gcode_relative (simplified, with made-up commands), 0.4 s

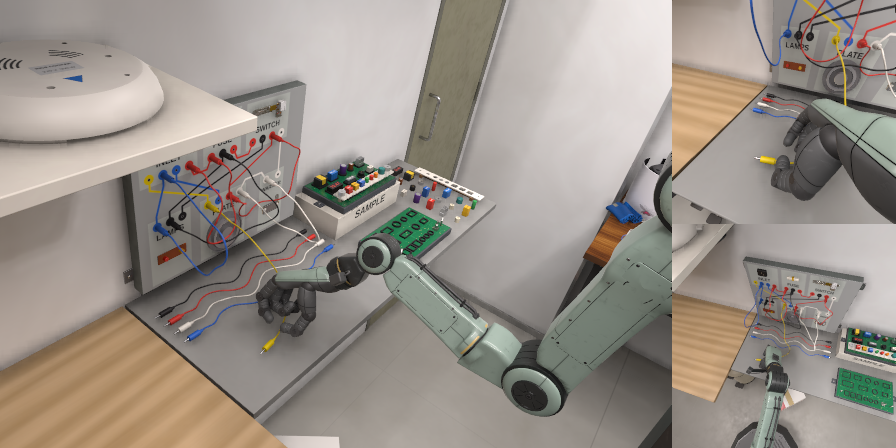R 415 434 32, -29 39 -87, 80 61 0, 9, tips 22 37 129, 23 76 131, 8 53 89, -14 49 80. Base. Camera -302 610 790, 78 -29 -55, -26 -96 13

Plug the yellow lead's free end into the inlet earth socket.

G91 G1 X-13.0 Y13.8 Z-27.9 A-0.1 B0.0 C6.9 S9.1
